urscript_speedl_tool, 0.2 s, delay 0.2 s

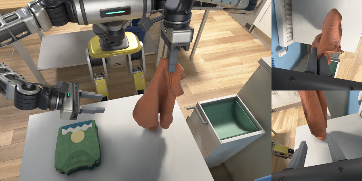R -117 480 322, 86 46 21, 24 0 -97, 45. L 107 349 364, 3 97 -26, -9 26 96, 3. Base. Camera 1439, 1 79 62, 100 -1 0

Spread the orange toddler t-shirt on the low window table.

speedl(in_tool([-0.025, 0.000, -0.001, 0.00, 0.43, 0.01]), a=5) # right
rq_move(151) # right
speedl(in_tool([-0.002, 0.002, -0.009, 0.00, 0.00, 0.00]), a=5) # left
rq_move(246) # left
set_base([0.000, 0.000, 0.00])
